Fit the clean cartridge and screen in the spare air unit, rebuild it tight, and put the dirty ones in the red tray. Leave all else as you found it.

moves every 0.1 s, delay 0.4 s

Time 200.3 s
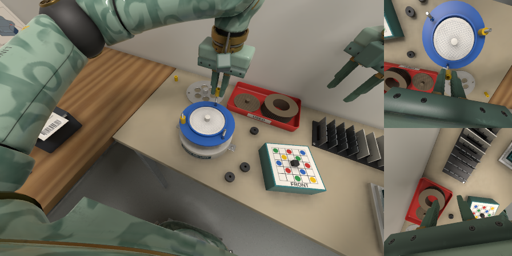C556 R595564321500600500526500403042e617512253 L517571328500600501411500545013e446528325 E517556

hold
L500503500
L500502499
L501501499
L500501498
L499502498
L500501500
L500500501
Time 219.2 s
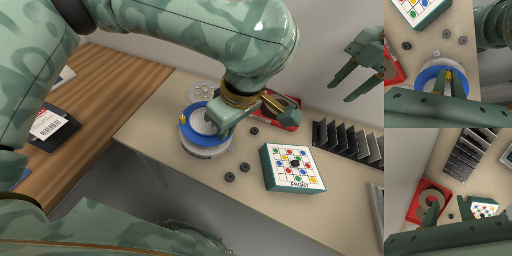C556 R594564321500600500526500403042e617512252 L519578298500600500420500440013e451517322 E517556

L501500500
L500501499
L500501499500501500500
L500502499
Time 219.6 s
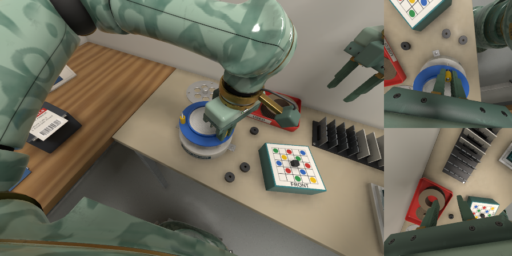C556 R594564321500600500526500403042e617512252 L518578298500600500420500440013e451517322 E517556

L500502500500500499500
L500502500
L500502500500500499500
L500502499
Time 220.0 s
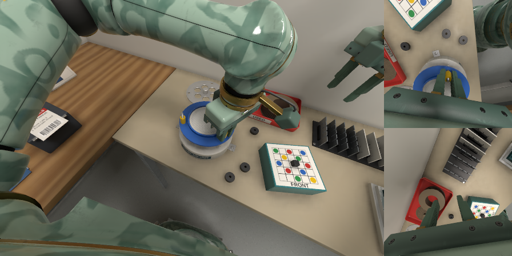C556 R594564321500600500526500403042e617512252 L519579298500600500419500441013e451517322 E517556

L500502499500501499500
L500502499
L500502500
L500502500
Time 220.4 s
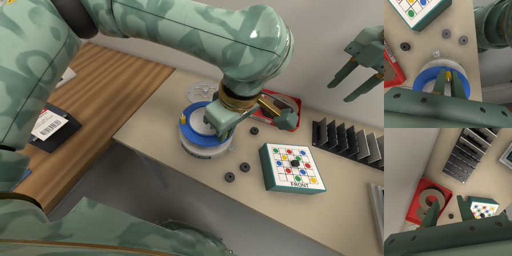C556 R594564321500600500526500403042e617512252 L519580298501600500419501441013e451518323 E517556

L500502500501500499500
L501502500
L500502500500500499500
L500502500
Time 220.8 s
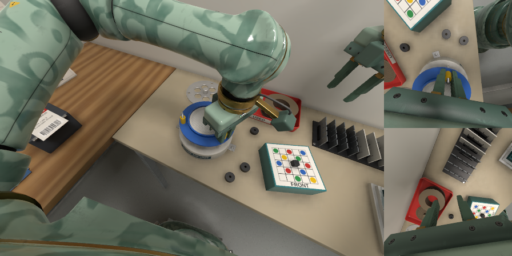C556 R594564321500600500526500403042e617512252 L519581298502600500419501442013e451519323 E517556

L500503500
L500503499500501499500
hold
hold
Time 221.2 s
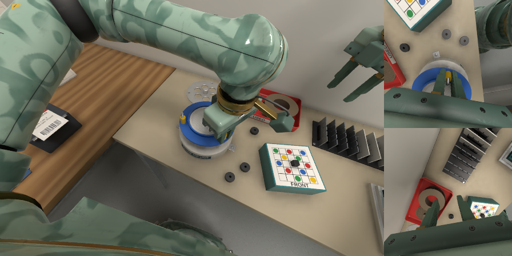C556 R594564321500600500526500403042e617512253 L519581298503600500419502442013e450520323 E517556

L500502500500500500500
hold
hold
L500500500
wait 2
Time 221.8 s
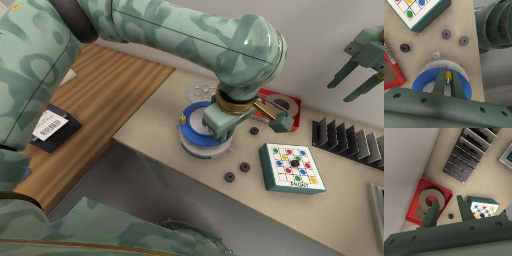C556 R594565321500600500526500403042e617512253 L519581298503600500418503442013e450520323 E517556

hold
hold
L500500500500500500517
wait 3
L499495499
L499481500
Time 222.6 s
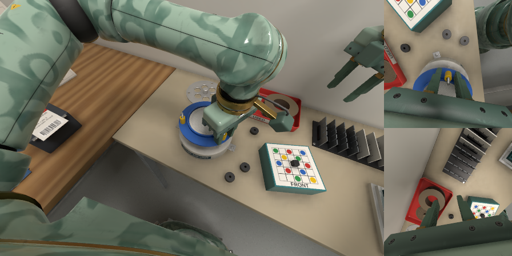C556 R594564321500600500526500403042e617512252 L519581298503600500419503442030e450520323 E517556

L500465503500498500500
L499455510500495500500
L498456521500491500507
L496468536499485500500
L495484547499480501500
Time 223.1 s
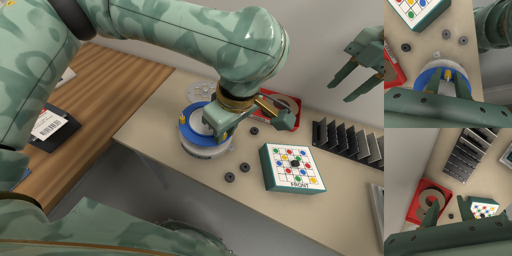C556 R594565321500600500526500403042e617512252 L518578298503600500418503442030e449518322 E517556

L494501552500478501500
L495511553500477501500
L495516553500477501500
L494517552501478500500
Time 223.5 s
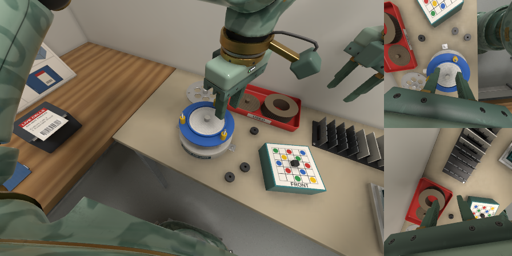C556 R594564321500600500526500403042e617512253 L518561307503600500427502431037e445507320 E517556

L494518551501478500500
L494519551501478501500
L495521551501479501500
L496525547501480500500
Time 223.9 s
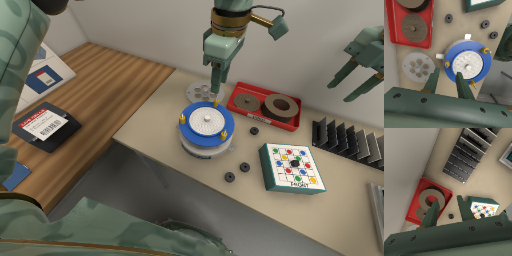C556 R594564321500600500526500403042e617512252 L516564329501600499453500412037e444510321 E517556

L496535538501483500500
L497542528501488501500
L499539515501494501500
L500529505501498500500
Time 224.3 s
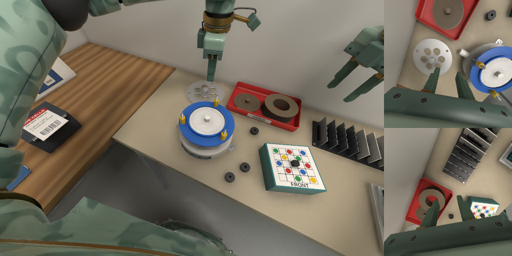C556 R594564321500600500526500403042e617512252 L514571348500600499480500402037e447516322 E517556

L500516500
hold
hold
hold
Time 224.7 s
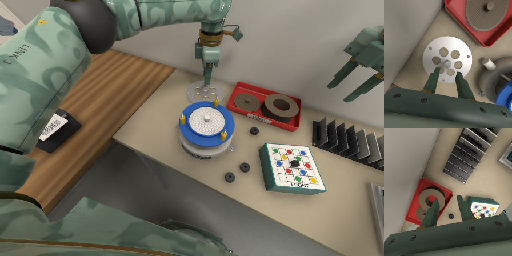C556 R594565321500600500526500403042e617512252 L512588364499600499502499400037e453527323 E517556

hold
L501511499
L501522499
L500524500
L500518500
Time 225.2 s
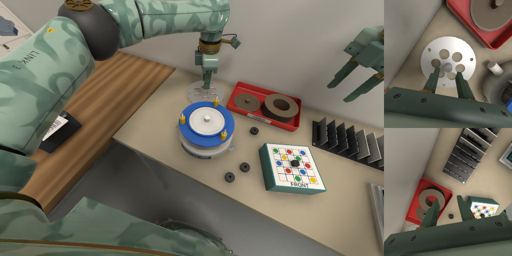C556 R594564321500600500526500403042e617512252 L512592364500600500502500400037e453529324 E517556

L500509499
hold
hold
hold
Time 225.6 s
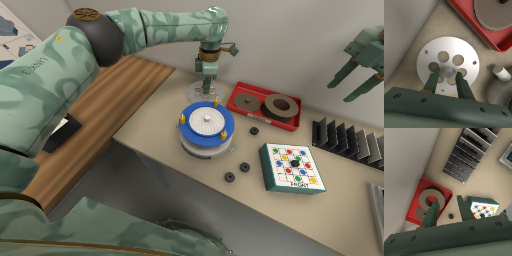C556 R594565321500600500526500403042e617512252 L513599364500600500502500400037e453533324 E517556

L499499500500500500470
hold
hold
hold
hold
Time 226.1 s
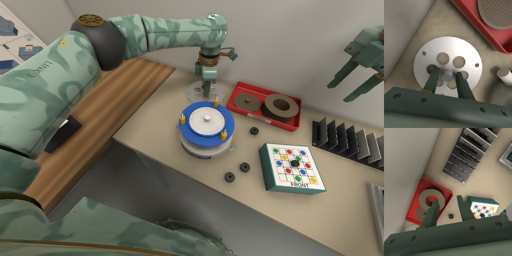C556 R594564321500600500526500403042e617512252 L513602364500600500502500400037e454535324 E517556

hold
L500483499
L500466499e498478499
L500452496
L500447492
L499447485
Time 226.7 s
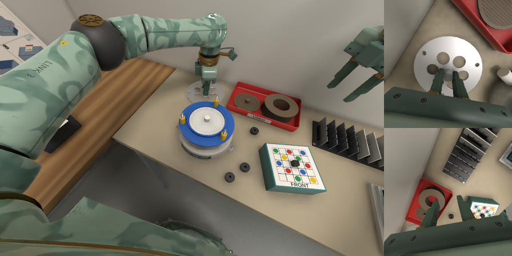C556 R594565321500600500526500403042e617512252 L512601364500600500502500400021e454535324 E517556

L498451475500499500500
L497459464
L497468455500499500500e481470493
L497478448e481472492
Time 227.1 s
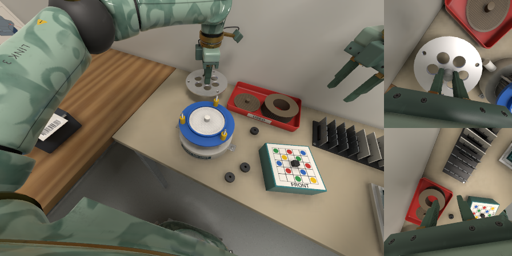C556 R594564321500600500526500403042e617512252 L513584362500600500502500400021e452524323 E517556

L496487446499499500500
L496492444
L496494444499499500500
L496496447
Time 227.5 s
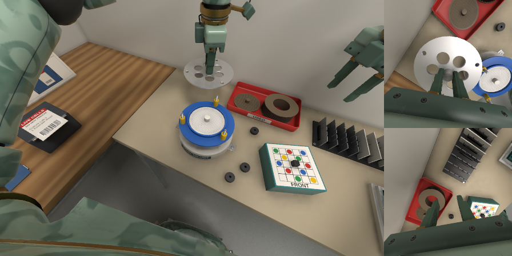C556 R594564321500600500526500403042e617512252 L512568351500600501503501400021e445511321 E517556

L497501453499499500500
L498511468
L499518483499499500500
L500514494
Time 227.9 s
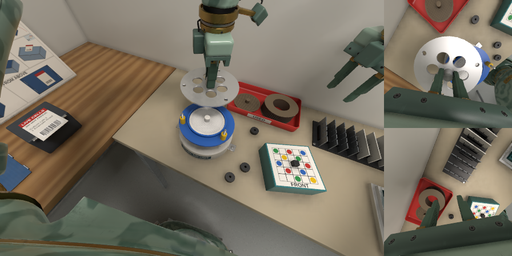C556 R594565321500600500526500403042e617512252 L510563329500600501504501400021e438503318 E517556

L500505498
hold
hold
hold
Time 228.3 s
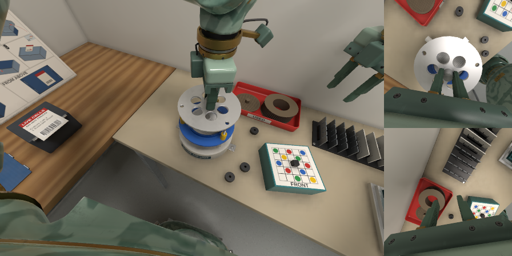C556 R594565321500600500526500403042e617512252 L509566312500600500506500400021e438501317 E517556

L500501499
L500504499
L499505499
L499505500
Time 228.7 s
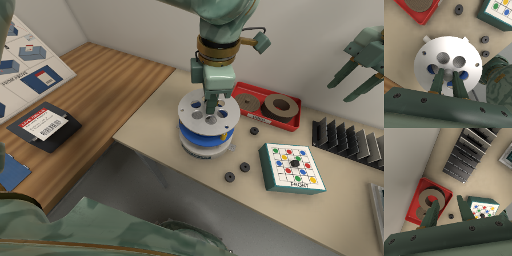C556 R594565321500600500526500403042e617512252 L509568312500600500506500400021e438502318 E517556

L500504500
L500504499
L500505499
L499505500
